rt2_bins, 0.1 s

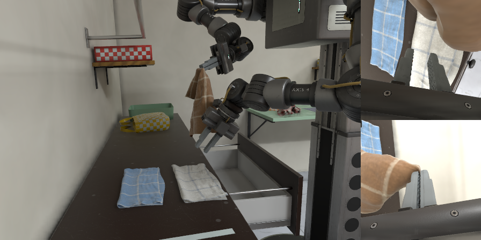R 443 4 1160, 83 46 -31, 29 12 95, 2. L 482 142 910, 56 -17 -81, -82 -1 -57, 24. Base. Camera 641 912 1162, -11 -97 -20, -99 12 -4

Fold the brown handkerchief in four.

0 128 128 128 128 128 128 248 128 128 128 128 128 128 200 128 128 128
